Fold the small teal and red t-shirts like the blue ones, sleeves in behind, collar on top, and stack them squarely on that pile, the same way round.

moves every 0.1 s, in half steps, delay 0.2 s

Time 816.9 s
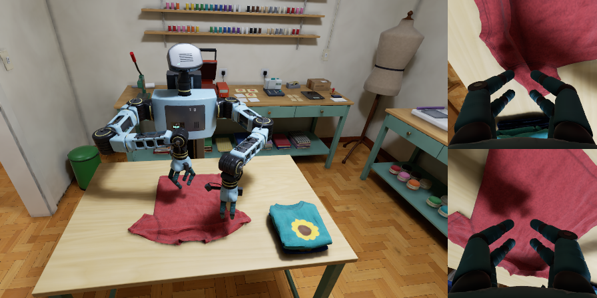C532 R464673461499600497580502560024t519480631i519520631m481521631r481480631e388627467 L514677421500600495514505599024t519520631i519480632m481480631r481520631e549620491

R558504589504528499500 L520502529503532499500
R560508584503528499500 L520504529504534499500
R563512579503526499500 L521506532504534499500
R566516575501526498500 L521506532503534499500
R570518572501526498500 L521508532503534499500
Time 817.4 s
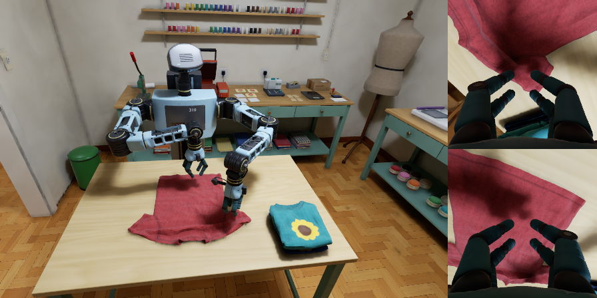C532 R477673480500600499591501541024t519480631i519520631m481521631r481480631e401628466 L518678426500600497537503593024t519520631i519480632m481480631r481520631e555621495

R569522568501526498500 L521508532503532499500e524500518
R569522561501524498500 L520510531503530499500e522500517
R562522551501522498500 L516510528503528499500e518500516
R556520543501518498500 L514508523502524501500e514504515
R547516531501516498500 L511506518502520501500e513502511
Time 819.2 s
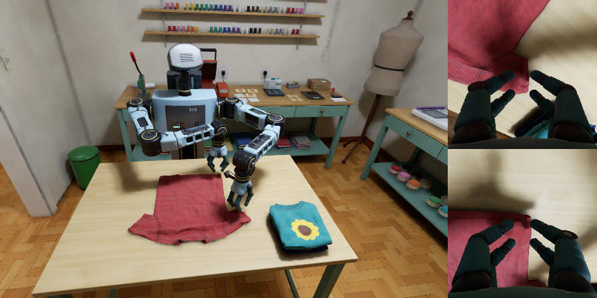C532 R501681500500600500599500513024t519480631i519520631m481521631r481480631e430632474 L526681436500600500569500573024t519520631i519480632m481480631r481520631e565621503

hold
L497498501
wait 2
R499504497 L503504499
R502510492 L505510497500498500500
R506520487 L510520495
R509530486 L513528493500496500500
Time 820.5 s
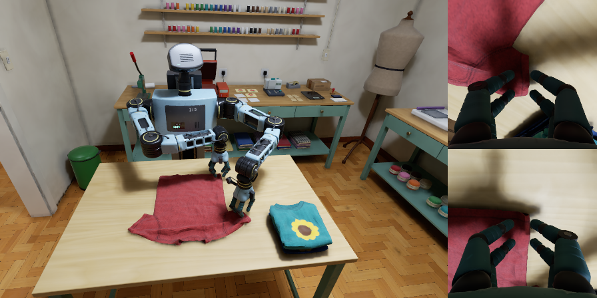C532 R504688497500600500599500513024t519480631i519520631m481521631r481480631e430635475 L529688435499600500566500575024t519520631i519480632m481480631r481520631e564624502

R497526501 L499526502
R497516501 L499514502
hold
hold
Ri500499500m500498499r500501500 Li500501499
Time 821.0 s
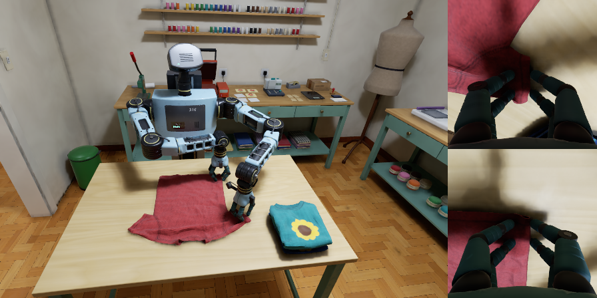C532 R504694496500600500599500513023t519480631i519520631m481521631r481481631e430637476 L529694434499600500566501575024t519520631i519480631m481480631r481520631e564627502

Rt500505499i500490497m500490497r500509497 Lt500496499i500508498m500506499r500494499
Rt500511496i500482493m500481493r500517493 Lt500498500i500501500m500502500r500498500
Rt500514495i500478491m500478491r500522491 Lt500494498i500509497m500509497r500491497
Ri500485494m500485494r500515494 Lt500489496i500517494m500517494r500483494
Rt500503500i500496500m500494499r500506499 Lt500488496i500518493m500518493r500482493
Rt500501501i500500501m500498500r500502500 Lt500494498i500509497m500509497r500491497
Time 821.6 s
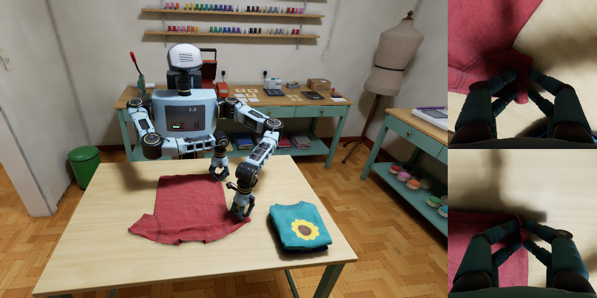C532 R504695496500600500599500513001t519489628i519506626m481508627r481492627e430638476 L529694434499600499566501575017t519517630i519484630m481483630r481517630e564627502

Rt500500501i500501501m500499500r500501501 Lt500498500i500503499m500504499r500496499
Rt500499501i500503501m500501500r500499501 Lt500500501i500500501m500501501r500499501
Rt500495502i500506503m500505503r500494503 Lt500505502i500494503m500494503r500505503
Rt500495503i500509504m500508503r500492503 Lt500501501i500500501m500500501r500500501
Ri500506503m500506503r500494503 Lt500496499i500506498m500506498r500493498
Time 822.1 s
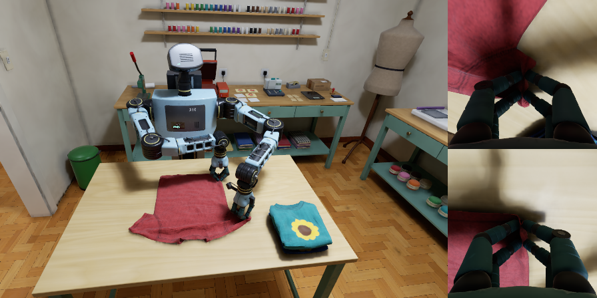C532 R504694496500600500599500513003t519489629i519508628m481509628r481491628e430638476 L529694434500600500566500575002t519511629i519493628m481491628r481509628e564627502

Rt500502500i500493498m500493498r500506499 Lt500489496i500514494m500514494r500485493
Rt500509496i500481491m500481492r500516493 Lt500489495i500516492m500516492r500483491
Rt500512495i500477489m500477489r500521490 Lt500492497i500512495m500513495r500487494
Rt500508497i500487494m500486493r500514494 Lt500494498i500509497m500509497r500490496
Ri500487494m500485493 Lt500493498i500510496m500511496r500488495
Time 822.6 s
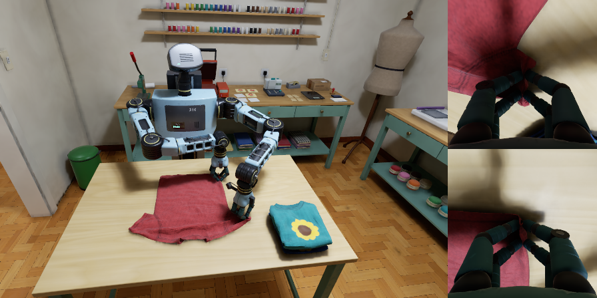C532 R504694496500600500599500513001t519490629i519507629m481508629r481492629e430637476 L529694434500600500566500575000t519510629i519494628m481492628r481508629e564627502

Rt500511495i500482490m500481489r500518490 Lt500488495i500517491m500517491r500481490
Rt500514493i500478487m500477486r500523487 Lt500485493i500521488m500521488r500477487
Rt500520489i500470479m500468478r500531479 Lt500481490i500526483m500527483r500472482
Rt500521488i500468477m500467476r500532477 Lt500478488i500529480m500530480r500469479
Rt500522487i500468476m500466475r500533476 Lt500477486i500531477m500532477r500467476
Lt500476486i500532476m500533476r500466475
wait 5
L497498501
R497500501 L497496501501502498500
R497496501 L496490501
R496494501501500498500 L493484502501504498500
R494490500 L487476500501506498500
R491486501501500496500 L483472501501508498500
R489482501499500496500 L477464499501512496500
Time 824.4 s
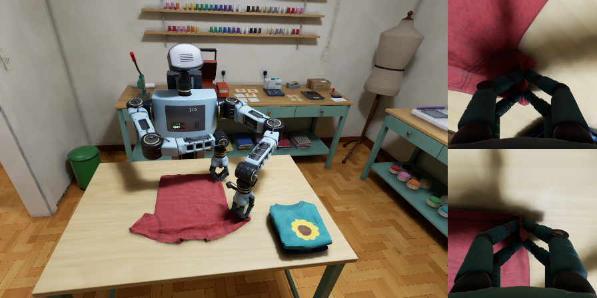C532 R504694496500600500599500513000t519490629i519506629m481508629r481493629e430637476 L529693434500600500567500574000t519510630i519495629m481493629r481508629e563627502

R487480500500500494500 L471460497502516494500
R484478499500500494500 L465458497502520492500e477476478
R479478500500500492500 L459458496502524492500
R475478499499500489500e466490483 L453458496503528490500
R473480498499500489500 L447458496503530490500
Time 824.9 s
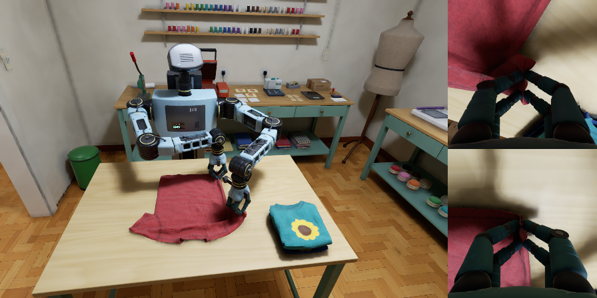C532 R501690496504600500599496513000t519490629i519506629m481508629r481493629e427637474 L524685434504600501575496567000t519510630i519495629m481493629r481508629e561624499

R471482497500500487500 L443462495504534489500
R471484497502500488500 L439466493504536489500
R470486497500500487500 L435470494504538487500
R467486498500500487500 L433474494504540487500
R467488498500502485500 L430476495504542487500
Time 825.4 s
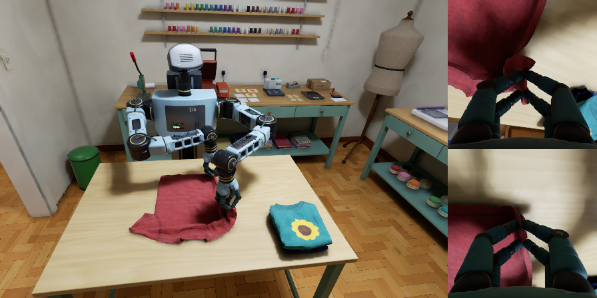C532 R496686495513599500598487513000t519491629i519506629m481508629r481493629e418635470 L513678432512599502587489547000t519510630i519495629m481493629r481508629e553619493

R465490497500502485500 L427482494504544487500
R465494497500500485500 L427486494504544487500
R465496497500500485500 L425492493504544487500
R465498497501500484500 L427496494505544485500
R465498497501500484500 L427500494505544485500e424492482
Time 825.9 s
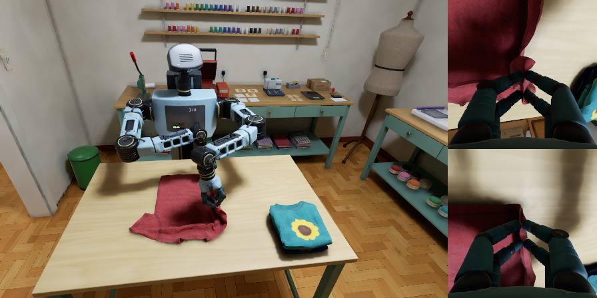C532 R490684494523597499597477512000t519491629i519506629m481508629r481493629e407637468 L498674431522598500596479518000t519510630i519495629m481493629r481508629e540617487

R465502497500500485500 L428504494504544487500
R467504498500500485500 L431508493504542487500
R470506497500502487500 L435514494504540489500
R471508497500500487500 L437520495504538489500
R473510498500500487500 L440524496504536489500
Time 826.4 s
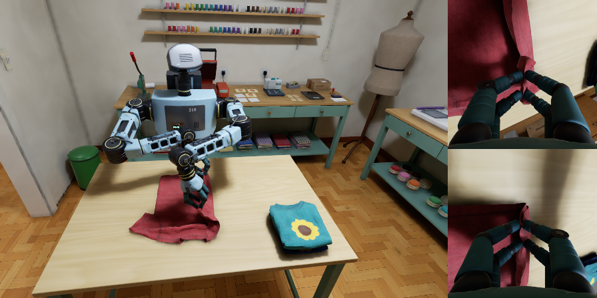C532 R483684494534594500593466512000t519491628i519506629m481508629r481493629e394639468 L484674429531595495594469487000t519510630i519495629m481493629r481508630e525616483

R473512498500500487500 L444526497502536488500
R475514499499500489500 L451530497501532490500
R479516500499500489500 L454532498502530492500
R483518501500500492500 L461534498502524492500
R485516500500500492500 L467534498502522494500
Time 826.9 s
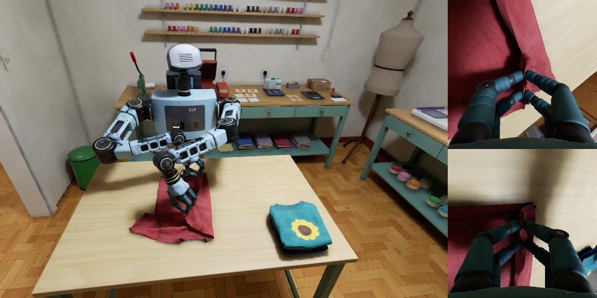C532 R477687493542591499590458512000t519491628i519506629m481508630r481493629e382642471 L472680427537592489585462463000t519510630i519495629m481493629r481508630e511619482

R487516500 L475534499499516496500
R491514501499500496500 L481530500499514497500
R495512503 L487526502501508498500
R497510501 L491520501501506498500
L496514501
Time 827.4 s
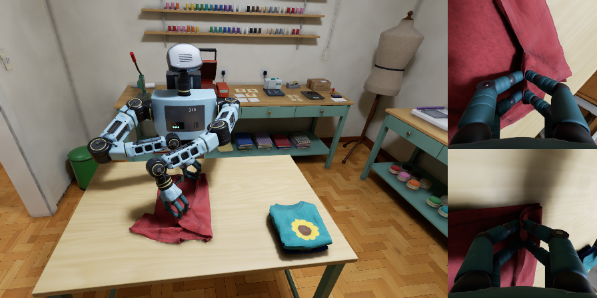C532 R475690493547588499588454512000t519491628i519506629m481508630r481493629e376644474 L465687427539591485577459451000t519510630i519495629m481493629r481508630e502623484

R499504502
L501504503500502500500
hold
hold
hold
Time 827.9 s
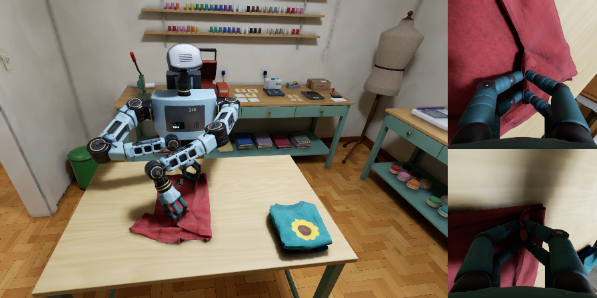C532 R474691493547588499588454512000t519491628i519506629m481508630r481493629e375644475 L464690426539591484576459449000t519510630i519495629m481493629r481508630e500625484

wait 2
R504500501 L503498503
L505498504
hold
R503500503
hold
L501500503
hold
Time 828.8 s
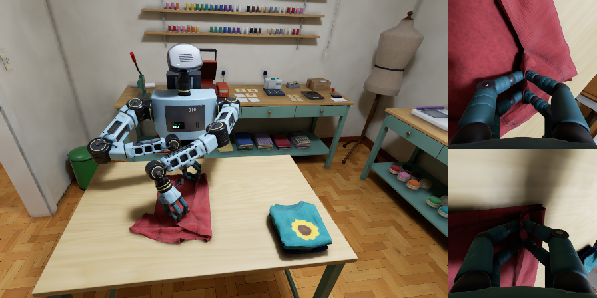C532 R474691492547588499588454512000t519491628i519506629m481508630r481493629e375645475 L465690426539591484576459449000t519510630i519495629m481493629r481508630e501625484

hold
L503502503
Rt500521488 L505504504t499477487i500531477m500531478r500467476
Ri500468477m500467476r500532477 L506504502t499479488i500528480m500529480r500469479
R502496501t500520489i500470478m500468477r500530478 Lt499480489i500528481m500528482r500470480
Rt500516492i500475484m500473483r500525484 L501498503t499483492i500523486m500523486r500475485
R501496503t500514494i500478487m500476486r500522487 L501496503t499493497i500508496m500509496r500489495
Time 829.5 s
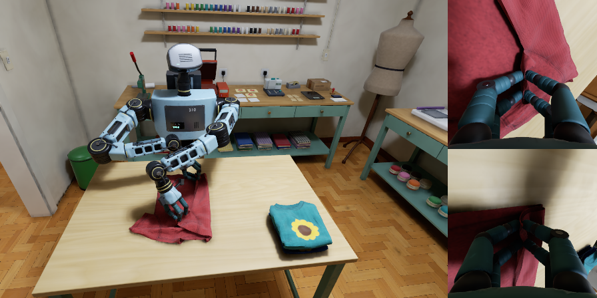C532 R475692493547588499588454512000t519491628i519506629m481508630r481493629e375645475 L465690427539591484576459449000t519510630i519495629m481493629r481508630e501625484

R501496503t500511495i500482490m500480489r500518490 L501494503t500502501i500494502m500496502r500503501
Rt500502500i500495498m500493497r500505498 Lt500506501i500489502m500490502r500508501
R501496503t500495502i500507502m500505501r500493502 L501494503t500507502i500488503m500489503r500509502
R499496502t500493502i500510502m500508501r500490502 Li500491502m500491502r500507501
R499494502t500490502i500513502m500511502r500487502 L501494503t500504501i500495501m500495501r500505501
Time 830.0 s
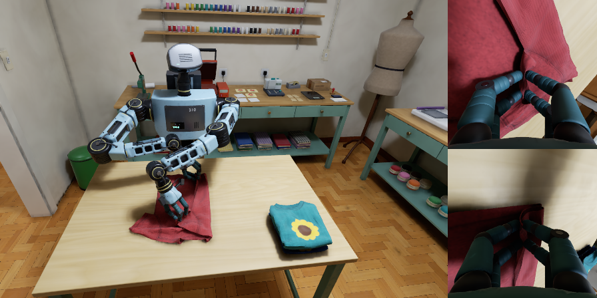C532 R475691493547588499588454512000t519490629i519507629m481509630r481493629e375644474 L465690426539591484576459449005t519512630i519491630m481491630r481511630e501625484

Rt500494501i500509501m500508501r500492501 L501494503t500502500m500498500r500502500
R499488502t500498500i500504500m500504500r500497500 L501486503
R497478501m500501500 L499476504
R495460503 L495460503e496474501
R493446502 L491448501
